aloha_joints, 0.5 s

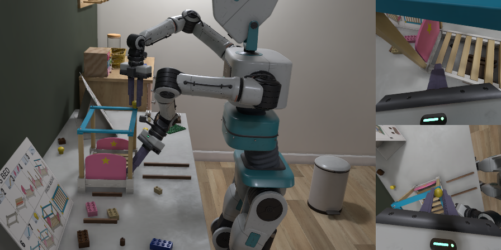R joints 126 28 -130 89 -56 73 162, 501 -179 273, 0 0 -100, -89 45 0, 26. L joints 94 -2 -130 96 59 -76 -41, 498 58 67, 55 28 -79, 46 -89 0, 0. Torso joints 387. Base. Camera 350 1504 772, -4 -94 -33, -100 3 6
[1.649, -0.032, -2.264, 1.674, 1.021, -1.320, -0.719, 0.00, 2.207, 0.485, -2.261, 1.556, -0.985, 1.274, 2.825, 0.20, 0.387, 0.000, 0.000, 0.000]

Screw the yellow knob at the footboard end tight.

[1.642, -0.031, -2.267, 1.667, 1.019, -1.311, -0.721, 0.00, 2.201, 0.487, -2.256, 1.550, -0.989, 1.277, 2.795, 0.32, 0.386, 0.000, 0.000, 0.000]
